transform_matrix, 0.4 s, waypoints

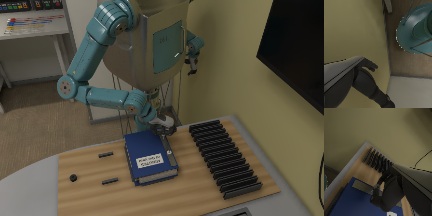R 311 -249 840, 0 0 -100, 76 65 0, 5, tips 18 32 106, 18 60 108, 7 44 63. L 15 318 785, -80 14 -59, -60 -29 75, 96, tips 15 12 123, 21 -106 124, 4 -106 125. Base. Camera 728 -795 1592, -47 59 -66, 77 63 2
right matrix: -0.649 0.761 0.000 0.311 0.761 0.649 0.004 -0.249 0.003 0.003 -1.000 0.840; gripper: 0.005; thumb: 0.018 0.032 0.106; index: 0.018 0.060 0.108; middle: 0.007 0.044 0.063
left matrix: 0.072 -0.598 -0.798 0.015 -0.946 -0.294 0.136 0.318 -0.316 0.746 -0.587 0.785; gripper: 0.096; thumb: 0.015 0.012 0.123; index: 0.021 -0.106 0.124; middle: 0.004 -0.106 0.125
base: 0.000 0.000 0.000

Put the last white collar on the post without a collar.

right matrix: -0.649 0.761 0.000 0.312 0.761 0.649 0.004 -0.250 0.003 0.003 -1.000 0.836; gripper: 0.000; thumb: 0.018 0.037 0.104; index: 0.019 0.053 0.105
left matrix: 0.072 -0.600 -0.797 0.015 -0.946 -0.295 0.136 0.318 -0.316 0.744 -0.589 0.785
